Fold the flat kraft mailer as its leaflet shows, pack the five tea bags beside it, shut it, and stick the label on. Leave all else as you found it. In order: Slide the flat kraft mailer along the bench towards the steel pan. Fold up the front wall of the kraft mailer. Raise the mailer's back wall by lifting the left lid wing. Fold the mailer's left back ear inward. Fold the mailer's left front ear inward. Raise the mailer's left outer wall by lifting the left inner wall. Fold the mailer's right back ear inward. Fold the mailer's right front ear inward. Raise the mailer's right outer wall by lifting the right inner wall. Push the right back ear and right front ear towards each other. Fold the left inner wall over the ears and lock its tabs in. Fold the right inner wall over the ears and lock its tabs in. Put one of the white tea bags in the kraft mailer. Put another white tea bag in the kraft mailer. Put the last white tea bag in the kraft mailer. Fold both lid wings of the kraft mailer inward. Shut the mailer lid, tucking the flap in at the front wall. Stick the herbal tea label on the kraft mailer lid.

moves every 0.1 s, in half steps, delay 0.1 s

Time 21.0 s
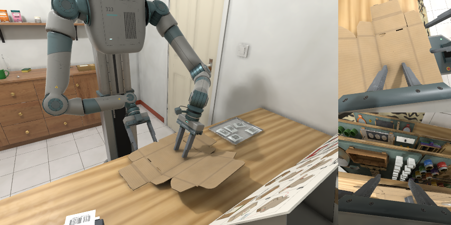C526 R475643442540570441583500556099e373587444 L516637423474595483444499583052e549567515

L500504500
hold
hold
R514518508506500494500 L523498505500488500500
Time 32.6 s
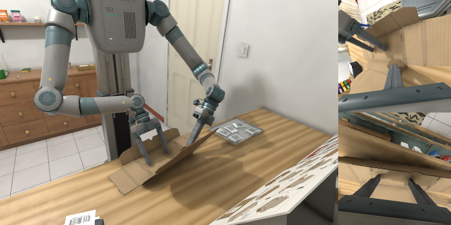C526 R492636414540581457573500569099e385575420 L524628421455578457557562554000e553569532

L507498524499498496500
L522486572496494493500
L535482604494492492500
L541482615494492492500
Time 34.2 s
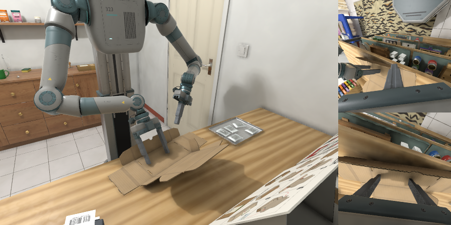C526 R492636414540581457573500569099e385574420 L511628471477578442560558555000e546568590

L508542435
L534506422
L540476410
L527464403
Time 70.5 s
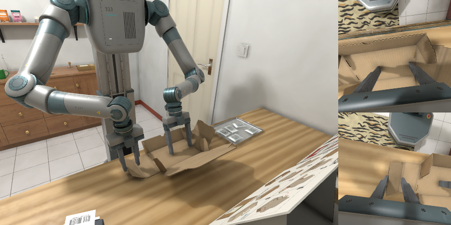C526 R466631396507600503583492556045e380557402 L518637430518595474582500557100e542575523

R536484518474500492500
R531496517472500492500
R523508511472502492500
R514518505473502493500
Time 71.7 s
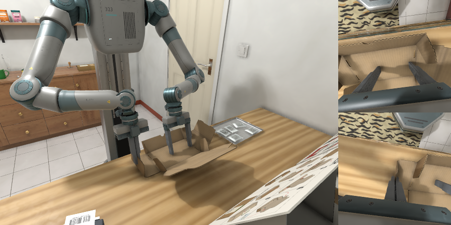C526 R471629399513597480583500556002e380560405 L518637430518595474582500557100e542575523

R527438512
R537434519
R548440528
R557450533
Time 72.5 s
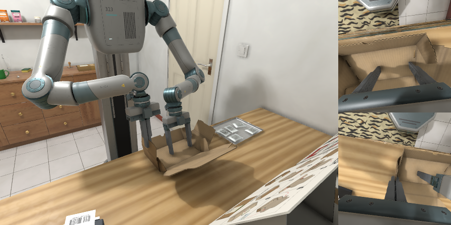C526 R484614408513597480583500556002e394559404 L518637430518595474582500557100e542575523

R497502492
R470506474
R454516461e436490485
R451524461
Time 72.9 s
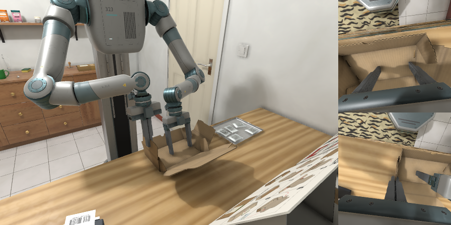C526 R482615407514597480582500557002e393558404 L518637430518595474582500557100e542575523

R464522471
R481512482
hold
hold
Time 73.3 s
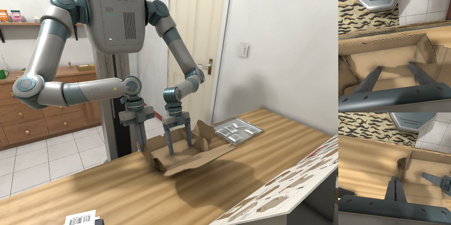C526 R477617403515597481582498557002e385557402 L518637430518595474582500557100e542575523

hold
R498504493499500501533
hold
hold
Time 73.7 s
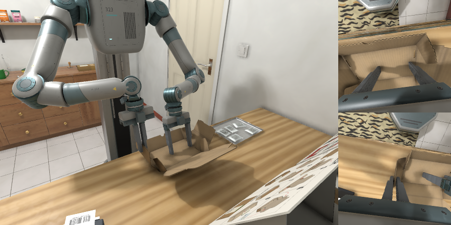C526 R476617403515597481583499556035e384557402 L518637430518595474582500557100e542575523

R503506497500500503500
R507486498500502503540
R510450501501504501540
R514432503506520500540
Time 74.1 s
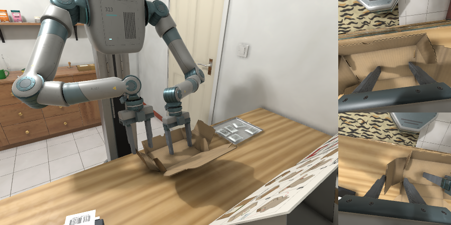C526 R476614403514597480583500556075e386557402 L518637430518595474582500557100e542575523

R517442505513546498540
R521468507521572498516
R524486512525586497500e537528528
R527496512527592495500e533520521
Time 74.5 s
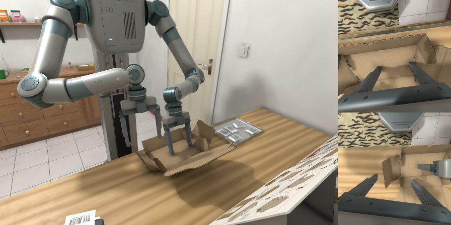C526 R479606405510598486596494527120e392558403 L518637430518595474582500557100e542575523

R528498514527592495500e527508510
R527504512527592495500e518496498
R523508508528594497500e510504504
R520514505527594495500e500520517
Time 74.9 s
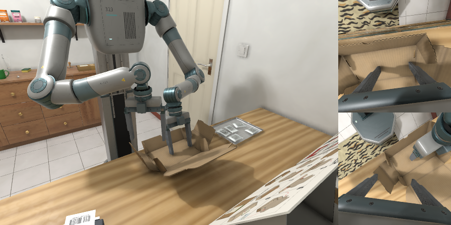C526 R483606407508600496596491475120e397558404 L518637430518595474582500557100e542575523

R514522503528594494500e492536531
R510530501527592495500
R506534500527592495500
R504546499523578497500
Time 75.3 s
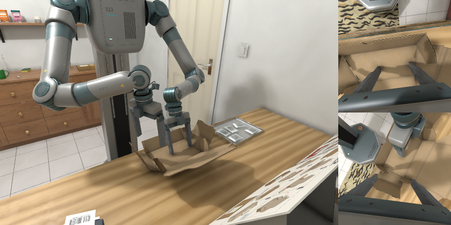C526 R484609408512599506571496430120e397564409 L518637430518595474582500557100e542575523

R504562496514550497500
R503570494507524498500
R504562496
R504546499
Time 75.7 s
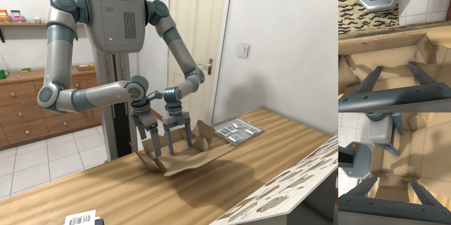C526 R484618408515598510554501416120e395569415 L518637430518595474582500557100e542575523

R507528501
R507520504500498500483
R509520508
R510522510503496503481
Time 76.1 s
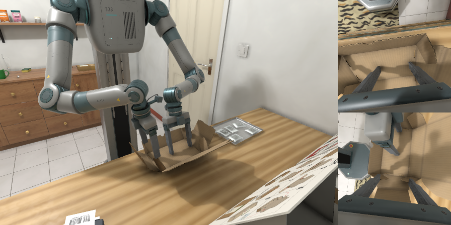C526 R484619408516598509554499416103e394570416 L518637430518595474582500557100e542575523

R511526511503496503500
R511526508501494501482 L501506504499502510500
R510530510 L496462513496504521500
R507530507500496500483 L496418524492506534500
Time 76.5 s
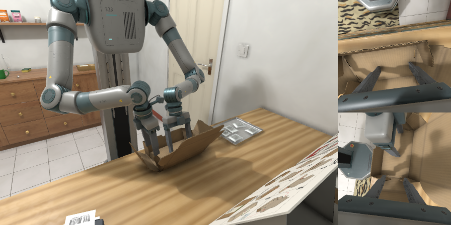C526 R486621410515598509555499417063e396571416 L518636431515595474583503556101e544575524

R504536507 L505380532489506543500
R502534507501498501486 L523370539488506544500e585448585
R500538506501500501500 L547378543489508545500
R500534503501502501489 L569388547491508544500
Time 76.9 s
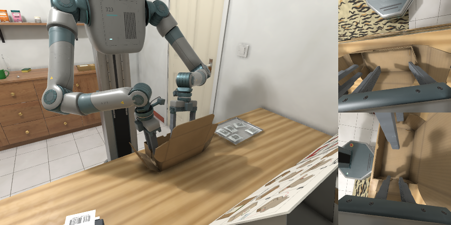C526 R487623410515598509556499417030e396571417 L520617437492594467581525553101e556568535

L584400551491508544500
L596418554491508544460
L605442558489506545460
R496522501 L614472558488506544460
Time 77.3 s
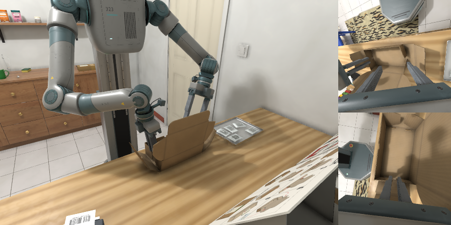C526 R487624411515598509555499417018e396572418 L535603446469588464575546548060e568557551

L620500558488506544460
L614528555489506540460
L604552551489504537480
L575574537492504528500
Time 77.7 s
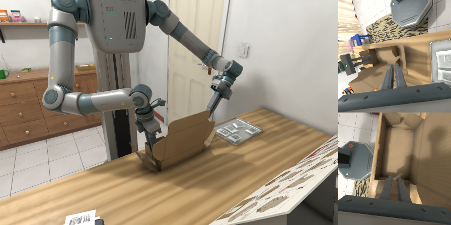C526 R487624411515598509555499417018e396572418 L553605456448576460563565542000e570552562

L540592516496502518500
L506606497
L488612486
L486596486
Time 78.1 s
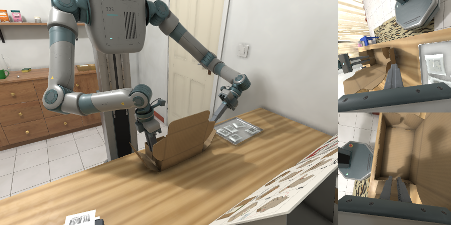C526 R487624411515598509555499417018e396572418 L557619458441570460557572540000e566558560

L490564490
hold
hold
hold
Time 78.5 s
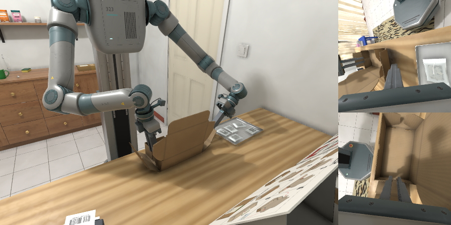C526 R487624411515598509555499417018e396572418 L555627457441570460558571540000e564561558

hold
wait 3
L501506493
hold
hold
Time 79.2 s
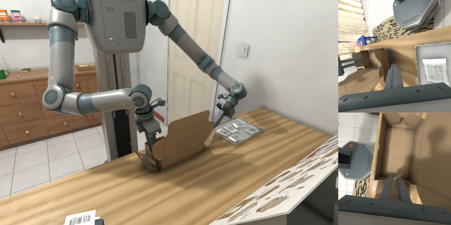C526 R487624411515598509555499416018e396572418 L555627457442570460558571540000e564561557

L501504496
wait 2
L480504483
L461504471500498500530
L451500464
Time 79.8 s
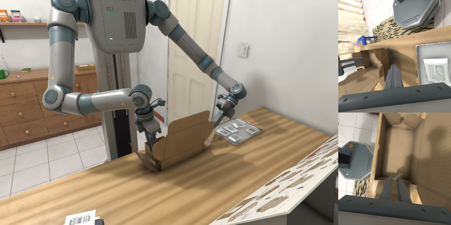C526 R487624411515598509555499416018e396572418 L553627455442571459558571540000e563562557

L456498465499496499540
L454500461489486492533
L448502455479474485500
L446498455473470482500
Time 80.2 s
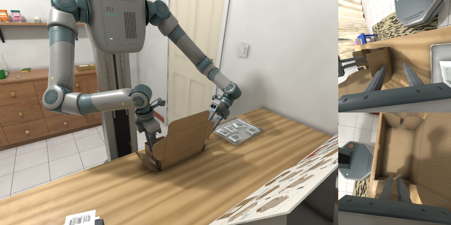C526 R487624411515598509555499416018e396572418 L545627450447570453558571541061e560564559

L444492457474470483500
L449484461479474485500
L453480462480476486500
L456476462480478486500
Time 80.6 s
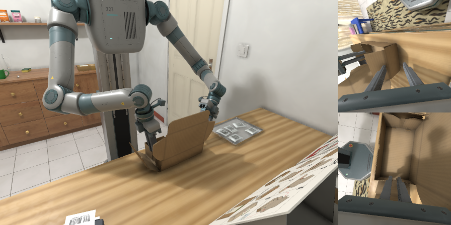C526 R487624411515598509555499417018e396572418 L537624444462567437558571541060e554569568

L456480465481478488500
L466488472486484492500
hold
hold
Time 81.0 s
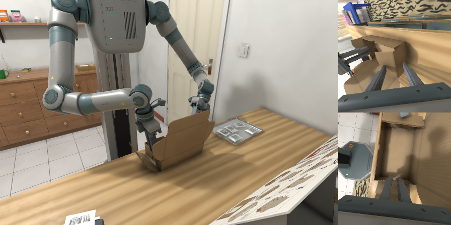C526 R487624411516598509555499417018e396572418 L531621440472563428558571540061e548573571

L500504494
hold
hold
L499510496507496482493
L499514496511492463486
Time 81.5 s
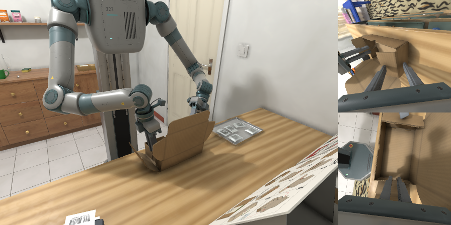C526 R487624411516598509555499417018e396572418 L531621440473563427558571540061e547574571

L499518496516488449500
L501518496516486443495
L504518496518486442500
L503518494516488440495
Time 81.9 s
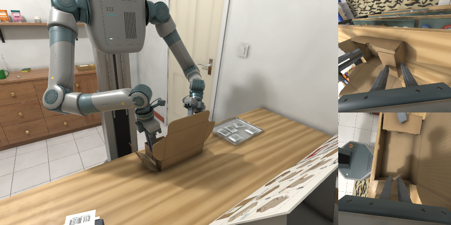C526 R487624411516598509555499417018e396572418 L531623440495573431572551548042e538581567

L504520496516490440500
L503522497516492440496
L504528499519494443500
L503534497519496449500
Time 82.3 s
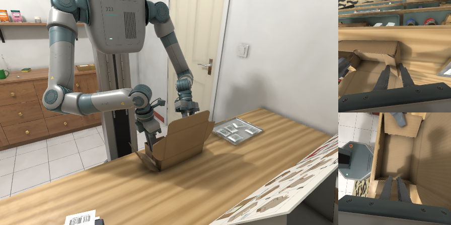C526 R487624411516598509555499416018e396572418 L531625440522575438581521555033e527587562

L504544499516498463500
L504550499
L506540503508500489500
L509530508508500491489
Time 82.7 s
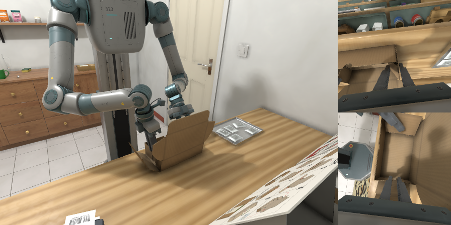C526 R487624411516598509555499416018e396572418 L531630440538574444582501557034e521589558

L513518513510500490500
R494518503500494503500 L514512514510498487483
R487496513494470503500e481490485 L511510511508498489500
R479472524487442504500e483478469
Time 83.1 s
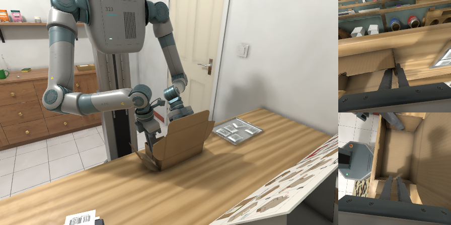C526 R487624411515598509556499417018e396571417 L533632442541573446582495557013e521590559

R475448534483420506500e485466458
R481434537482410504500e497460455
R506444540479406505500e522458460
R532466539479406505500
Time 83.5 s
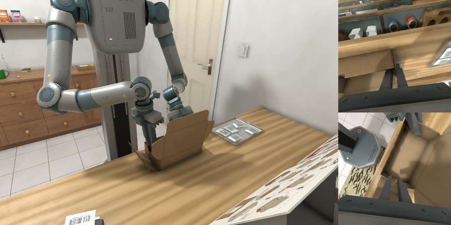C526 R484616416510599505585494447019e396566411 L533632442543573447582493557012e521590559

R559486540479406505500
R576498540480406506500
R584504540480406506500
R587508540479406505500
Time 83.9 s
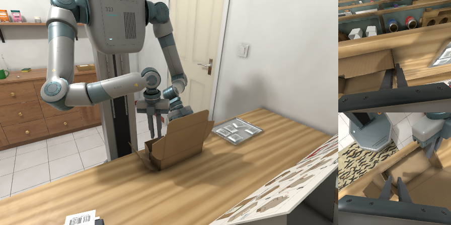C526 R492613423507600497600493497019e409560408 L533632442543573447582493557012e521590559

R587508540479406505500e589462500
R588508538482410504500e588460504
R598508537496434507500e601462517
R609508537510462513481
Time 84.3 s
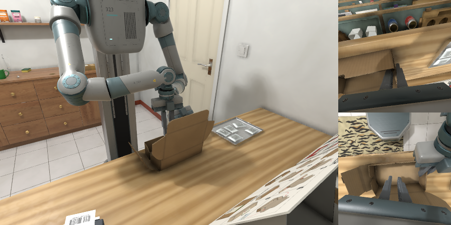C526 R506614430507599489588499547019e425554409 L533632442543573447582493557012e521590559

R622508535519484512500
R626512534519494512500
R616526527513498507500
R599544521
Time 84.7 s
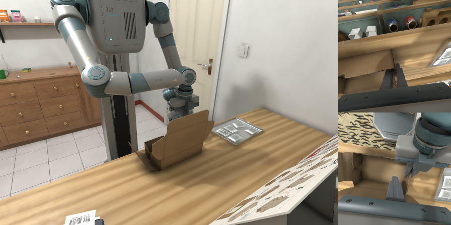C526 R525615435501600498582500557000e445549419 L533632442543573447582493557012e521590559

R564550512
R535546504
R511540497
R501536493
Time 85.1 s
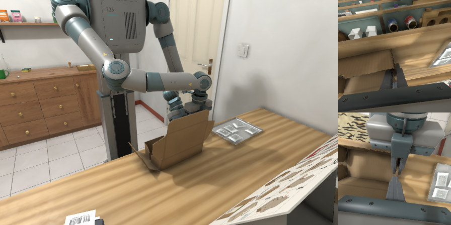C526 R535621438499600500582500557000e453548426 L533632442543573447582493557011e521590559

R500538492
R498542493
hold
L500506497503500500507
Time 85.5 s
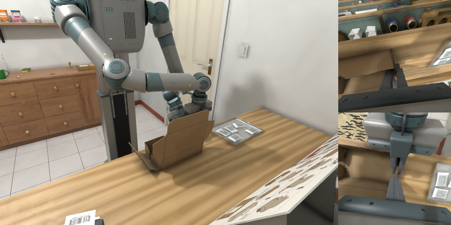C526 R535621438500600500582500557000e453548427 L533633442543573447582493557012e521590558

Le502498513
hold
hold
hold
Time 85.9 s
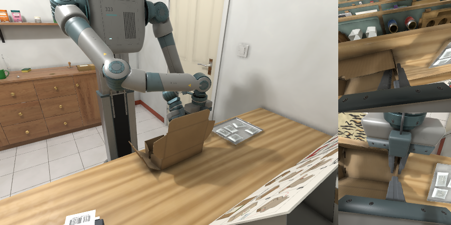C526 R535622438501600500582499557000e453548427 L533633442543574448582492557019e522589558

hold
hold
R497540492 L504506496
hold
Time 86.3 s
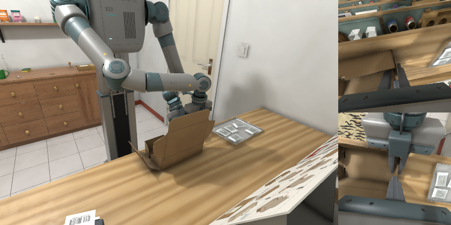C526 R535622438501600500582499557000e453548427 L533633442543574448582492557019e522589558

hold
R500520494 L504506496500500500489
R503502494
R504500496
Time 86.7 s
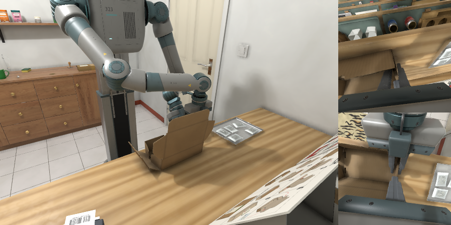C526 R535621438500600500582500557000e453548427 L533633442543574448582492557019e522590558

hold
R501508499
R499516499
R497526497
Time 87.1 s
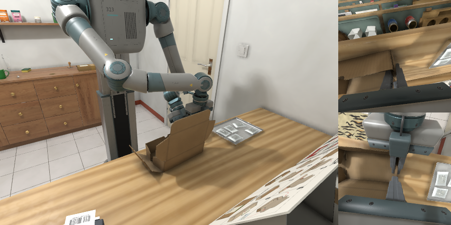C526 R536621438500600500582500557000e453548427 L534633442542573447582494557010e522589559

R496534493e490508496
R496540493
R494546492
R493548493
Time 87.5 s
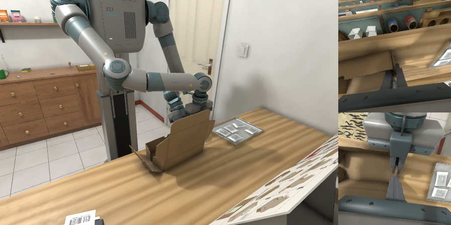C526 R536621438501600500582499557000e454547427 L534633442542573447582494557010e522589558

hold
hold
R491552492 L500508497
R491556492 L500514497
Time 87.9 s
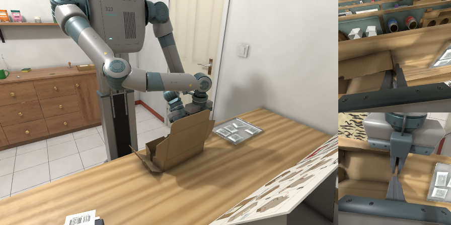C526 R536622438501600500582499557000e454547427 L534633442542573447582494557010e522589558

R490560490 L500520497
R490562490 L499524499
hold
R490562490
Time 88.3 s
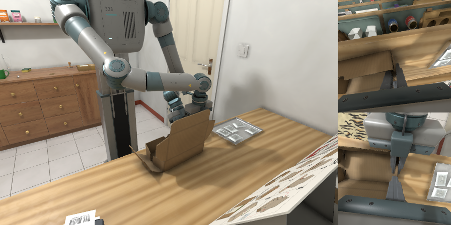C526 R536622438501600501582498557000e454547427 L534633442543573447582494557011e522589558

hold
hold
hold
hold
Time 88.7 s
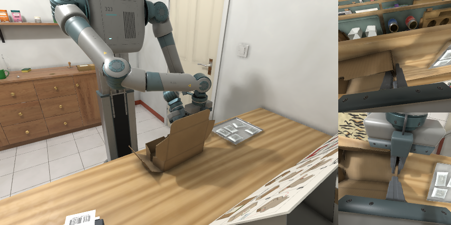C526 R536622438501600501582498557000e454547427 L534633442543573447582494557010e521589558

L499522499506502497509
hold
hold
hold
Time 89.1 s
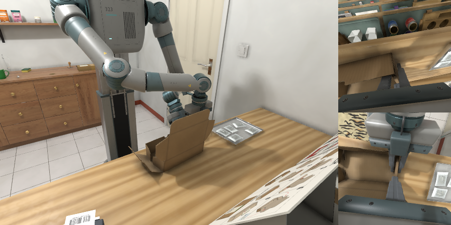C526 R536622438501600501582498557000e453547427 L533636442543573448582492557020e521590558

L504500496
L504490496
L504488496
hold
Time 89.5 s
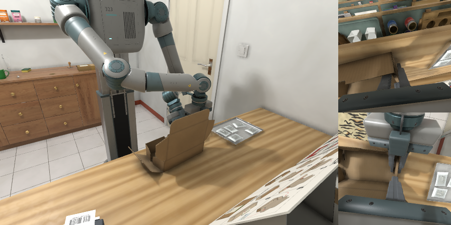C526 R536622438502600501582498557000e453548427 L533634443544573448582491557020e521590558

L504500496
hold
hold
hold
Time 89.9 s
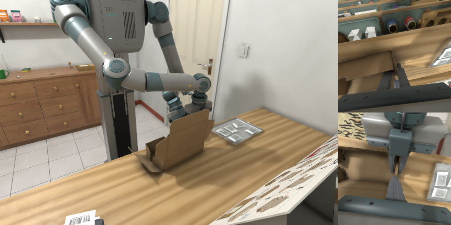C526 R536622438502600501582498557000e453548427 L533633443544573448582491557020e521590558

hold
hold
hold
R491560492499502504500
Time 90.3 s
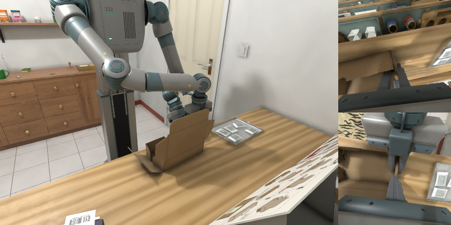C526 R536622438502600501582498557000e453548427 L533633443544573448582491557020e521590558

hold
hold
R493506493506502494500
R491458492513502484500
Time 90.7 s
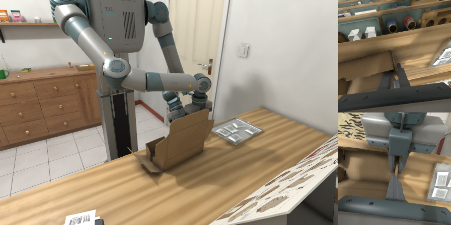C526 R536622438502600501582498557000e453548426 L533633443544573448582491557020e521590558

R466424475519500477500
R436400457522500471500 L497500497500500500491
R396414438522498469500e327516391
R373438424522498469500
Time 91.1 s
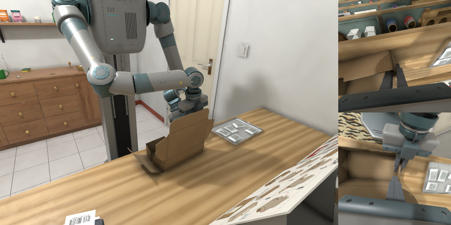C526 R528610433516598511580480556000e435551412 L534633442543574448582492557012e521590558

R362456413522498471500
R360464409524498473500
R359468407524498473500
R357472409522498471500 L503506497
